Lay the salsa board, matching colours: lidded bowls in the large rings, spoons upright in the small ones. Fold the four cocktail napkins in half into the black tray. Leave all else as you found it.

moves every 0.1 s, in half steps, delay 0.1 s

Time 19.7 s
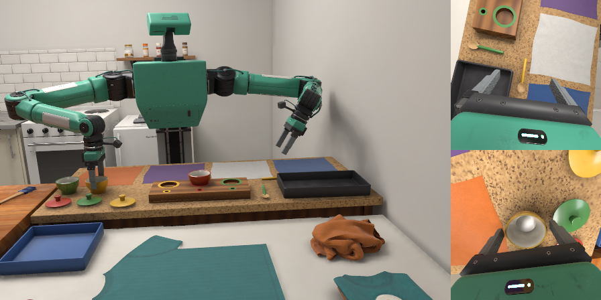C514 R381614599499600500505500400100e298544639 L553594620450586497495500600110e600543713

hold
R498498501500500500495
R498498501
R498498501500500500495
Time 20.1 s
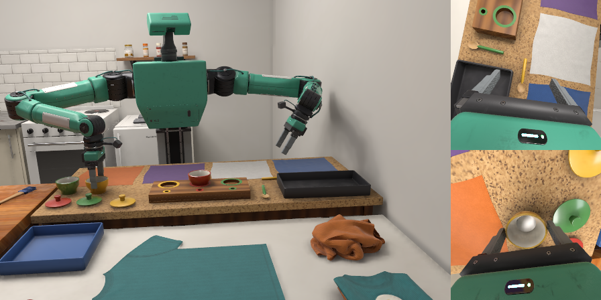C514 R381614599499600500505500400085e298544639 L553594620450586497495500600110e600543713

hold
R499498503500500500495
hold
R501498502500500500495
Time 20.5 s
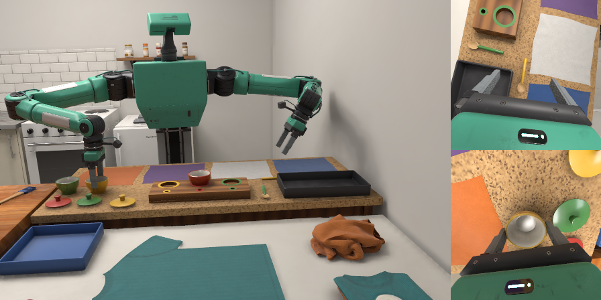C514 R380614599499600500505500400083e298544639 L553594620450586497495500600110e600543713

hold
hold
R498496501
R499478503
R499456503e497478499
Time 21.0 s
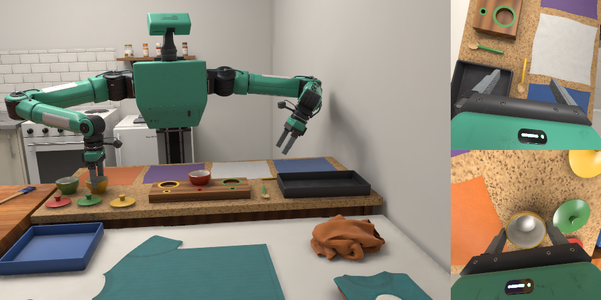C514 R381614598499600500505500400083e298543639 L553594620450586497495500600110e600543713

R501430502
R509416500
R534426498
R562448497
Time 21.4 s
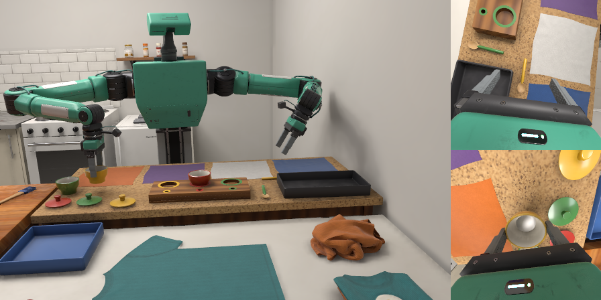C514 R382600598499600500505500400083e299538637 L553594620450586497495500600110e600543713

R582472492
R590490491499500498500
R593498492e576502434
R591498493e577500437
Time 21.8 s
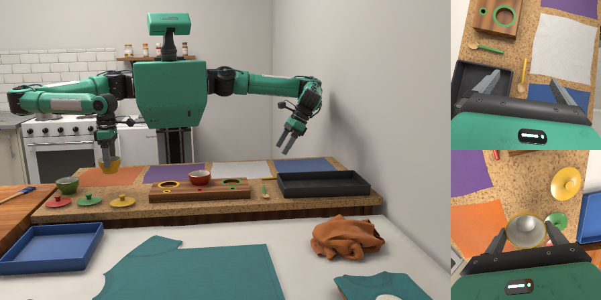C514 R399595597500600500505500400083e312538624 L553594620450586497495500600110e600543713

R591496493e577498442
R591498493
R593496492
R591498493
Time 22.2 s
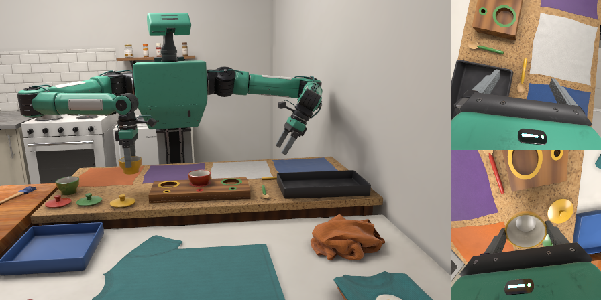C514 R419595595500600500505500400083e330538612 L553594620450586497495500600110e600544713

R589498494
R588498492
R584500493
R572504495
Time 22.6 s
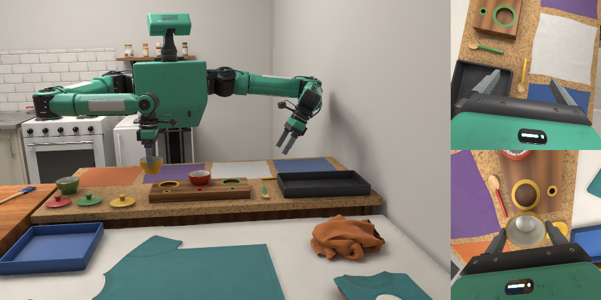C514 R438595593500600500505500400083e348539605 L553594620450586497495500600110e600544713

R549512498
R529520500
R512516503
hold
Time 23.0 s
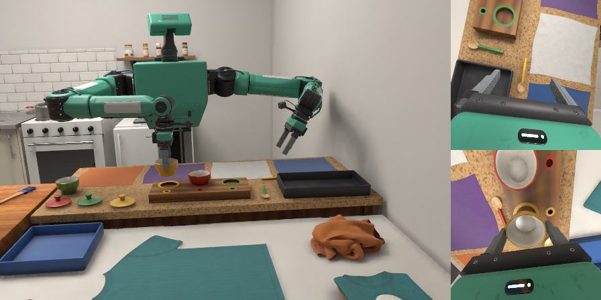C514 R448598592500600500505500400083e355541603 L553594620450586497495500600110e600544713

hold
hold
R496514500
R495528498
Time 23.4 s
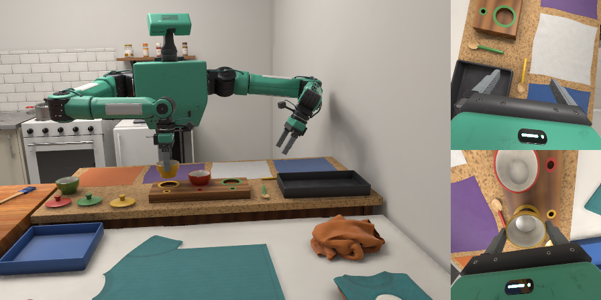C514 R448600592500600500505500400083e355542603 L553594620450586497495500600110e600544713

R496532500
R497524499
R498514501
hold
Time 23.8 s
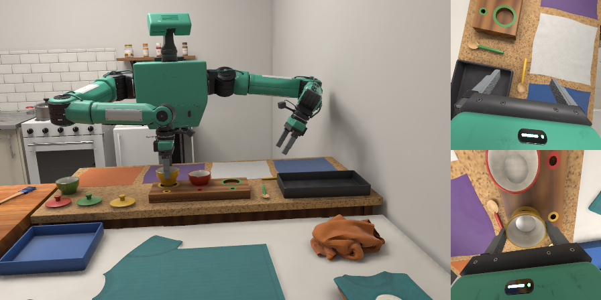C514 R448605592500600500505500400083e355545603 L553594620450586497495500600110e600544713

hold
R497496503
hold
R498502501
R498506501
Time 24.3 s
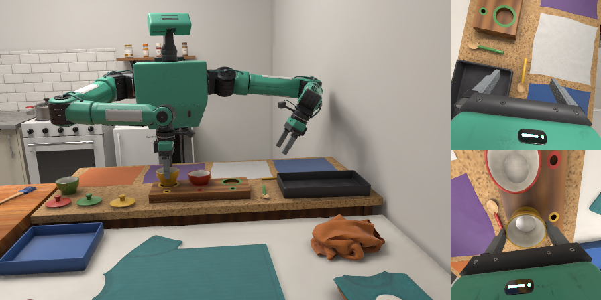C514 R448605592500600500505500400083e355545603 L553594620450586497495500600110e600544713

R498510501
R498508501
R497508503
R497508503
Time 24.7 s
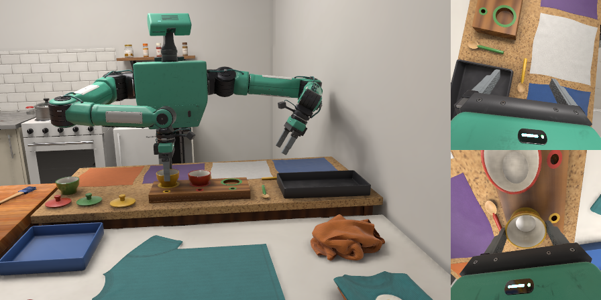C514 R448608591500600500505500400083e355546603 L553594620450586497495500600110e600544713

R499510503
R498510501
R498510501
R498498501
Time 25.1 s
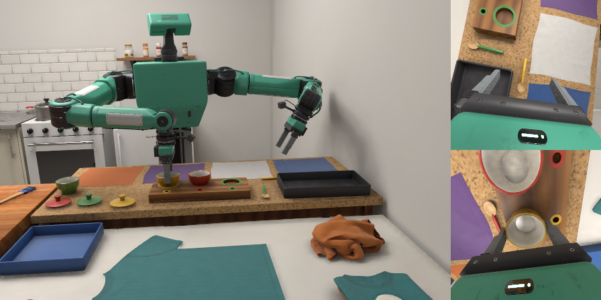C514 R448609592500600500505500400083e355547604 L553594620450586497495500600110e600544713

R496498502
hold
hold
hold
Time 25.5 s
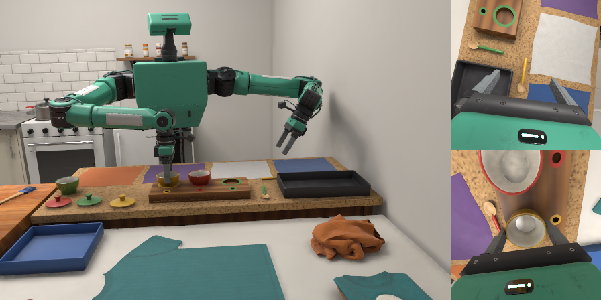C514 R448609592500600500505500400083e355547604 L553594620450586497495500600110e600544713

hold
R498498501500500500527
hold
hold
hold
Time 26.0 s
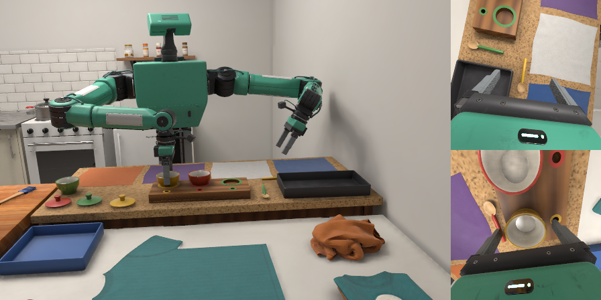C514 R448609592500600500505500400110e355547604 L553594620450586497495500600110e600544713

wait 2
R497494503
R497474503
R495450502
R484428503
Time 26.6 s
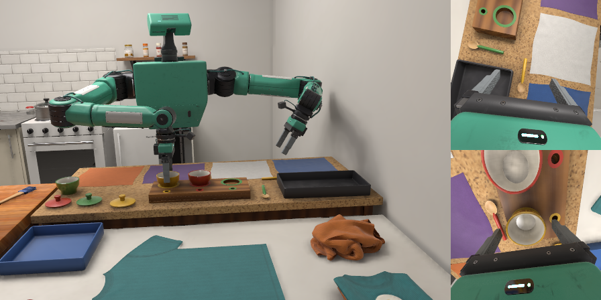C514 R448605592500600500505500400110e355545603 L553594620450586497495500600110e600544713

R467420504
R435444507
R409478512
R392498513
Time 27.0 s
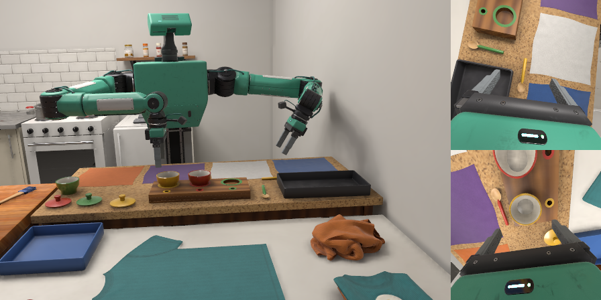C514 R436593593500600500505500400110e343539606 L553594620450586497495500600110e600544713

R389500512500500500500
R391502511
R391502511500500500500
R392502513
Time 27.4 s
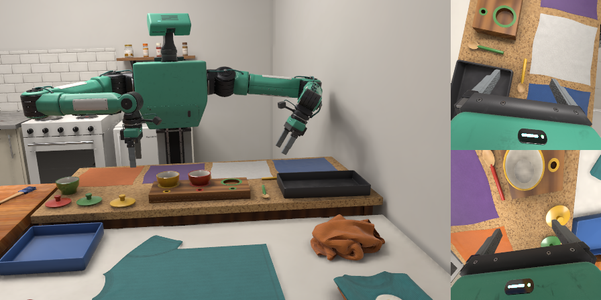C514 R414594595500600499505499400110e322539617 L553594620450586497495500600110e600544713

R392502513e415492564
R391502511e417490569
R393500510e419492575
R393502510e425496579
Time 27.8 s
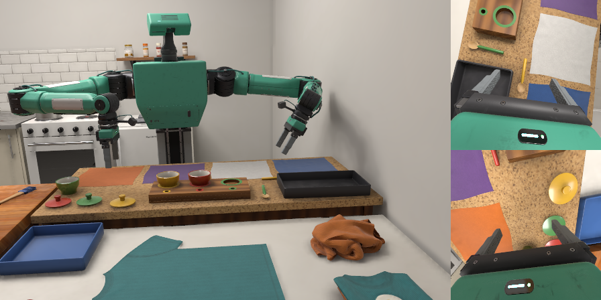C514 R391594597501600499505499400110e304538632 L553594620450586497495500600110e600544713

R392502513e430496583
R394500512e440492581
R394502512e447492582
R403506508
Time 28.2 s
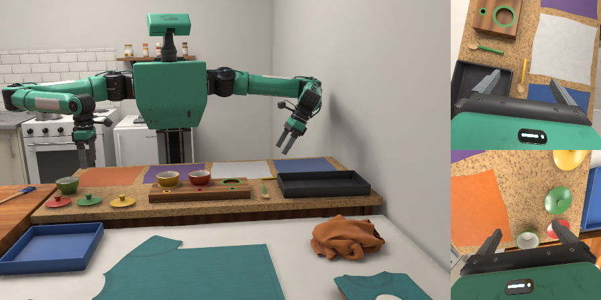C514 R369595599501600499505499400110e290536650 L553594620450586497495500600110e600544713

R413514506
R435518502
R454518500
R476510500
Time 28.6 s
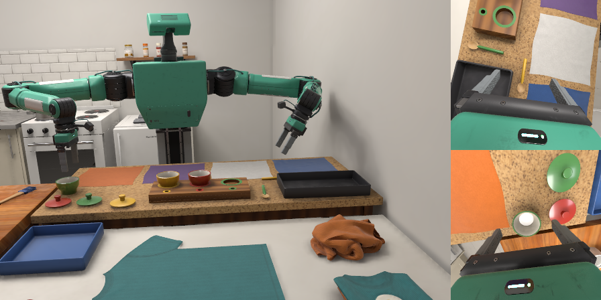C514 R355599599500600499505499400110e285536661 L553594620450586497495500600110e600544713

hold
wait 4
R501498502
hold
hold
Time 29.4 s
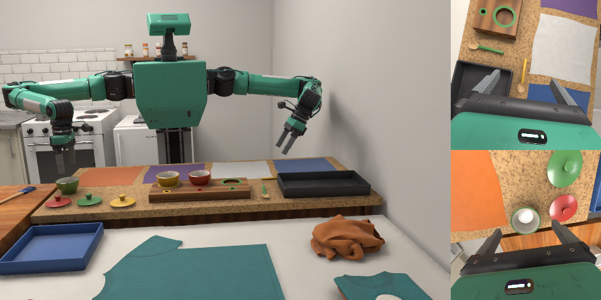C514 R354599599500600499505499400110e284536662 L553594620450586497495500600110e600544713

R501500502
hold
R499502503
R495522502
R493544503502500499500
R495554502
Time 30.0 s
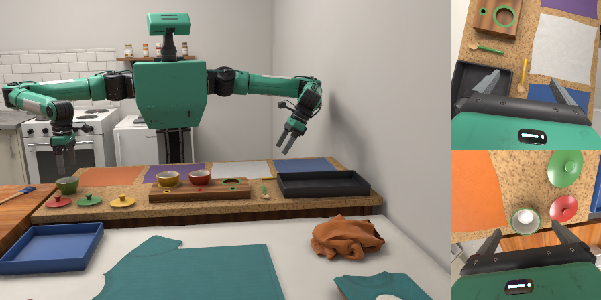C514 R354602599500600500505500400110e284537662 L553594620450586497495500600110e600544713

R496554502
R498546501
R498536501
R501518502
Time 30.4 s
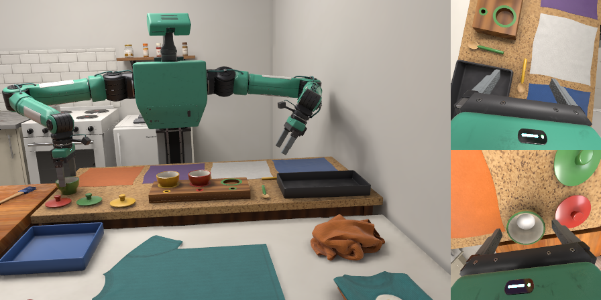C514 R353613599501600500505500400110e285539661 L553594620450586497495500600110e600544713

R499506503
hold
hold
R501498502500500500495
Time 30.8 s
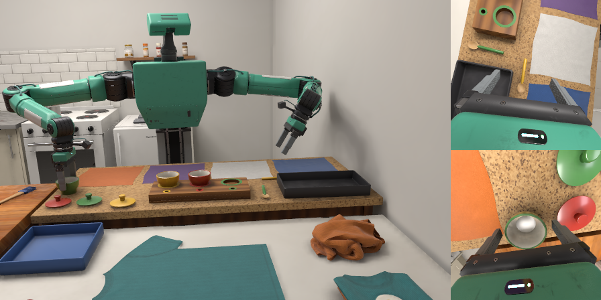C514 R353615599501600500505500400110e285539661 L553594620450586497495500600110e600544713

hold
R501498502500500500495
hold
R498498501498500501495
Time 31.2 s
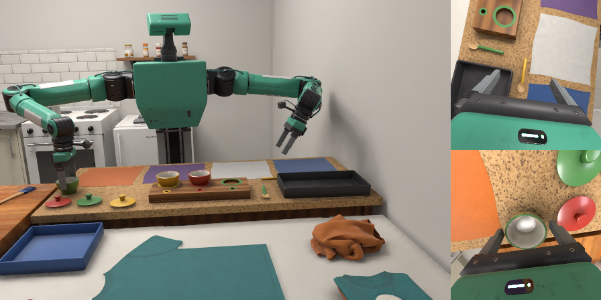C514 R353615599500600500505500400100e285539660 L553594620450586497495500600110e600544713

hold
R499498503500500500495
hold
R501500502500500500495
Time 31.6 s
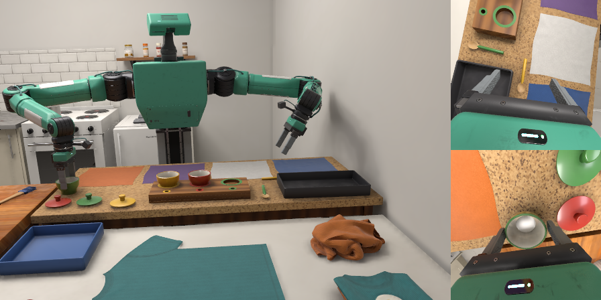C514 R353614599500600500505500400090e285539661 L553594620450586497495500600110e600544713

hold
R499498503500500500495
hold
R498498501500500500495
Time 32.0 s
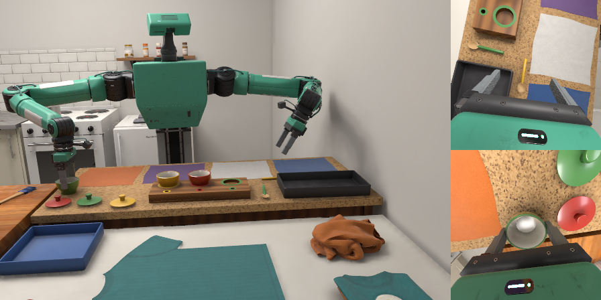C514 R353615599500600500505500400082e285539661 L553594620450586497495500600110e600544713

hold
hold
hold
R501478502
R501454502
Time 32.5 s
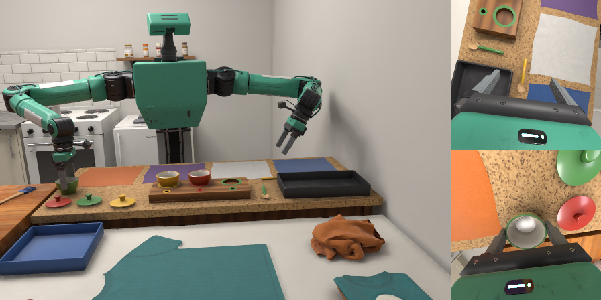C514 R353615599500600500505500400081e285539661 L553594620450586497495500600110e600544713

R499430503
R502416504
R512412501e499478494
R527418501
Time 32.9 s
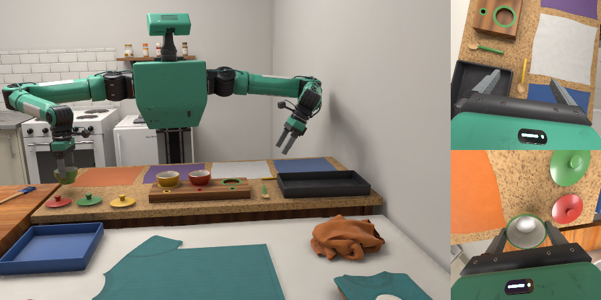C514 R353600599500600500505500400081e284536662 L553594620450586497495500600110e600544713

R553444501
R576472499
R589490498
R591496497
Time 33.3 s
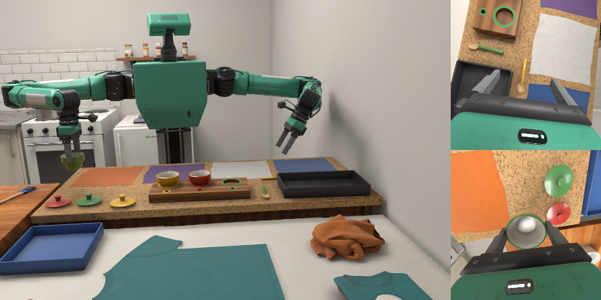C514 R366590599500600500505500400081e290535650 L553594620450586497495500600110e600544713

R591498499
R591498499
R590498500e556502429
R589498498e563498429
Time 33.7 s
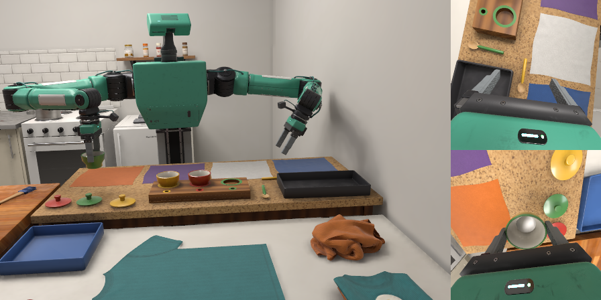C514 R385590598500600500505500400081e301536635 L553594620450586497495500600110e600543713

R589498498 Le499502494
R589498498
R591494499
R590500500
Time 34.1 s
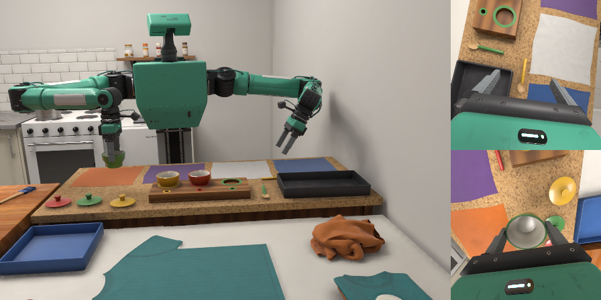C514 R404590597500600501505501400081e316535621 L553594620450586497495500600110e600543713

R589496498
R589498498
R590498500
R590498500497500499500
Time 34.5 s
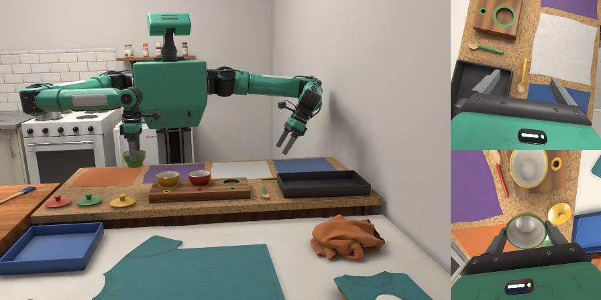C514 R423590597500600501505501400081e333536610 L553594620450586497495500600110e600543713

R587496499
R587498499
R589498498
R589498498
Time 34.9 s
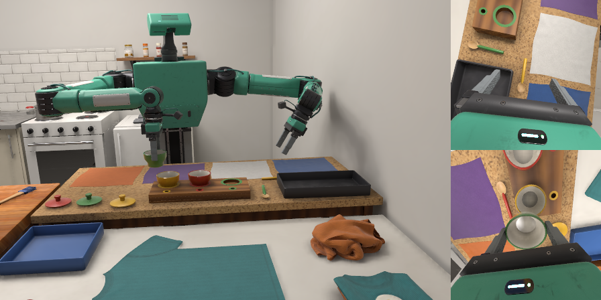C514 R442590596500600500505500400081e351537604 L553594620450586497495500600110e600543713

R589496498
R589496498
R589498498
R587498499
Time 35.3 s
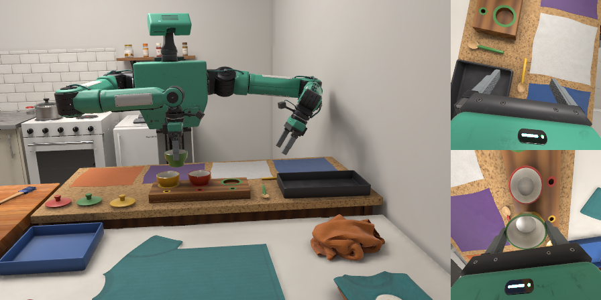C514 R461590595500600500505500400081e370537600 L553594620450586497495500600110e600543713

R587496499
R589496498
R589496498
R589498498
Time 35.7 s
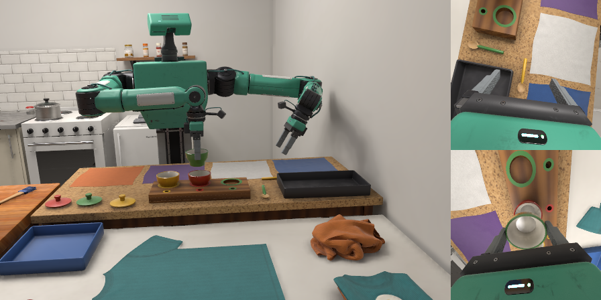C514 R480590595500600500505500400081e389537601 L553594620450586497495500600110e600543713

R589498498
R585500500
R570516500
R550532500
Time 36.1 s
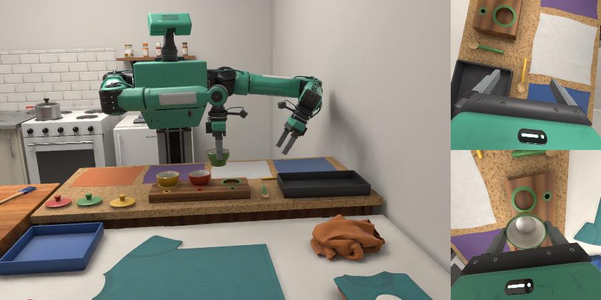C514 R499590594500600501505501400081e407537605 L553594620450586497495500600110e600543713

R527540501
R513534501
R503518501
hold
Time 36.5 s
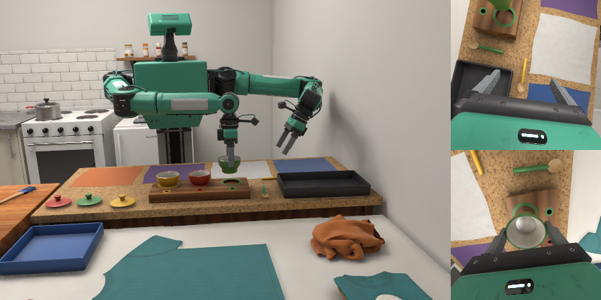C514 R505598594500600500505500400081e412540607 L553594620450586497495500600110e600543713

R497498503
hold
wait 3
R495496502
hold
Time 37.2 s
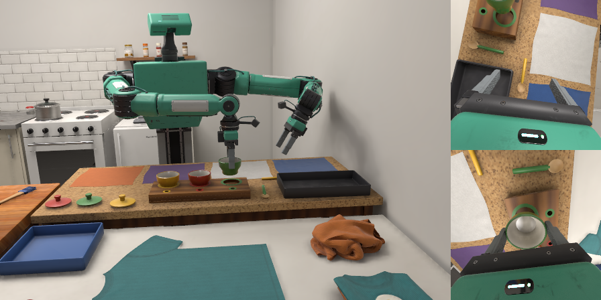C514 R505598594500600500505500400081e412540607 L553594620450586497495500600110e600543713

hold
hold
R501516502
R503532503
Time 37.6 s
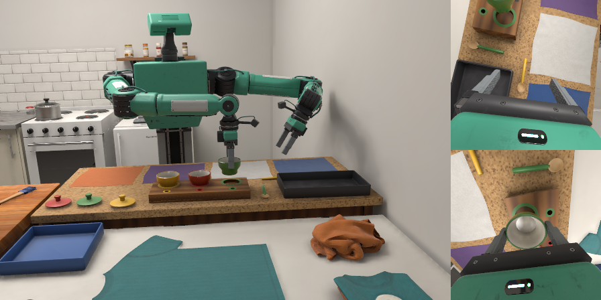C514 R505598594500600500505500400081e412541607 L553594620450586497495500600110e600543713

R504534505
R502524504
R499512503
hold
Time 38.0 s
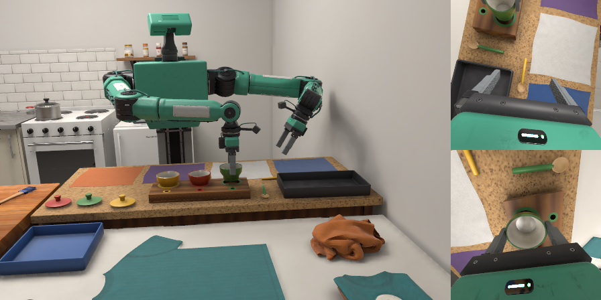C514 R506605595500600500505500400081e413544608 L553594620450586497495500600110e600543713

hold
hold
R498502501
R498506501
R496508502
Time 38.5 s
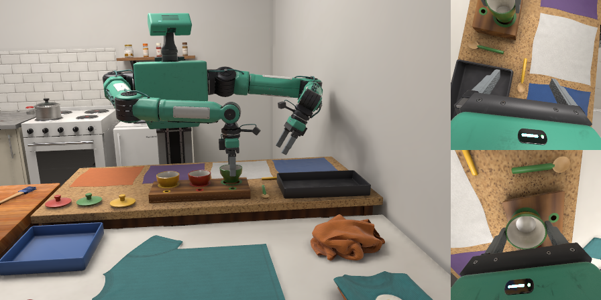C514 R506606594500600500505500400081e413545608 L553594620450586497495500600110e600543713

R496508502
R496508502
R496508502
R499508503
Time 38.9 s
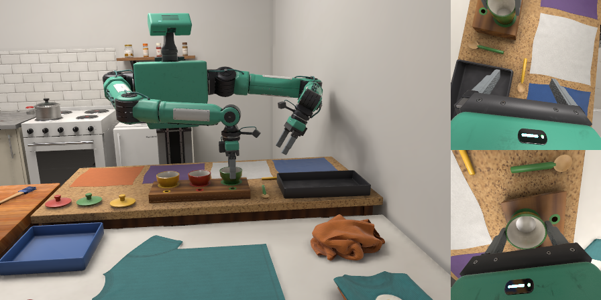C514 R506608594500600500505500400081e413546608 L553594620450586497495500600110e600543713

R498508501
R496508502
R496498502
hold
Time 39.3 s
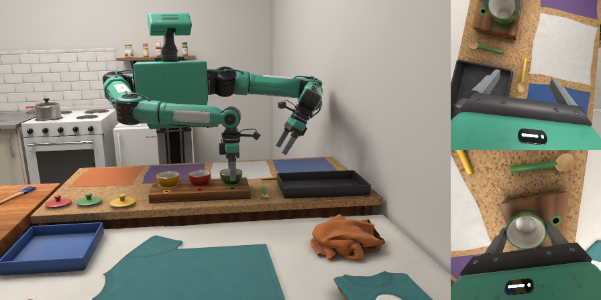C514 R506610594500600500505500400081e413546608 L553594620450586497495500600110e600543713

hold
hold
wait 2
R498498501500500500529
hold
